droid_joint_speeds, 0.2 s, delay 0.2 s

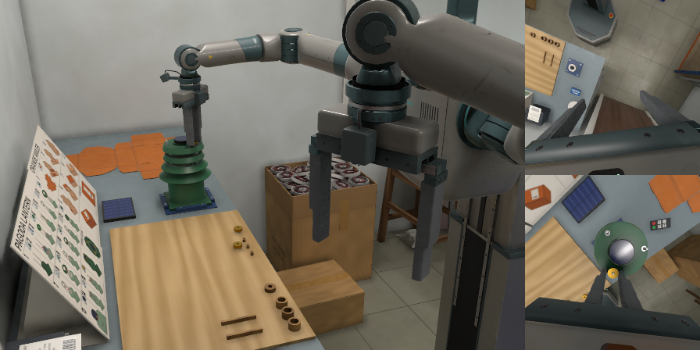R joints 105 77 -107 86 -87 88 52, 534 -635 230, 0 0 -100, -69 -72 0, 28. L joints 126 72 -100 106 -72 110 -111, 478 477 438, 0 0 -100, -54 84 0, 128. Torso joints 764. Base. Camera 748 1001 770, -24 -90 -38, -96 27 -2

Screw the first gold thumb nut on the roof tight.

[-0.05, 0.01, 0.07, 0.00, -0.01, 0.02, -0.49, 0.78, 0.00, 0.00, 0.00, 0.00, 0.00, 0.00, 0.00, 0.00, 0.000, 0.000, 0.000, 0.00]
